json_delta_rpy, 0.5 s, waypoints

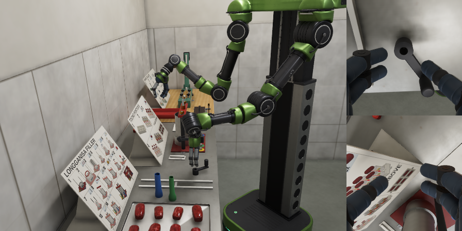R 443 -543 1054, 20 -12 -97, -98 -10 -19, 38, tips 0 -28 145, 12 27 147, -12 27 147. L 584 -3 874, 0 0 -100, -76 -66 0, 40, tips 0 29 145, 12 -28 147, -12 -28 146. Base. Camera 1316 943 1567, -51 -78 -36, -83 56 -5

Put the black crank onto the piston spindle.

{"right": {"position": {"x": 0.2, "y": 0.1, "z": 0.0}, "thumb": {"thumb_x": 0.0, "thumb_y": 0.1, "thumb_z": 0.0}, "index": {"index_x": 0.0, "index_y": -0.2, "index_z": 0.0}, "middle": {"middle_x": 0.0, "middle_y": -0.2, "middle_z": 0.0}}, "left": {"position": {"x": -0.2, "y": -0.2, "z": -50.5}, "rotation": {"roll": -0.1, "pitch": -0.4, "yaw": 0.4}, "thumb": {"thumb_x": 0.0, "thumb_y": 0.1, "thumb_z": 0.0}, "index": {"index_x": 0.0, "index_y": -0.1, "index_z": -0.1}, "middle": {"middle_x": 0.0, "middle_y": 0.3, "middle_z": -0.1}}, "base": {"forward": 0.1, "left": 0.0, "turn_left": 0.0}}
